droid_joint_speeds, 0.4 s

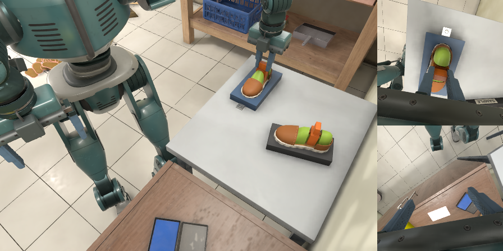R joints 96 48 -79 131 -77 99 -95, 317 -154 242, 0 0 -100, 0 100 0, 110. L joints 79 112 -99 125 82 -71 -55, 238 467 86, 2 -1 -100, 93 36 1, 25. Torso joints 418. Base. Camera 715 -63 675, -54 28 -79, 52 85 -5

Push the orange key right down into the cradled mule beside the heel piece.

[0.00, 0.03, 0.01, 0.03, 0.00, -0.01, -0.01, 0.00, 0.02, 0.05, 0.13, 0.07, 0.06, -0.14, 0.01, 0.65, 0.001, 0.000, 0.000, 0.000]
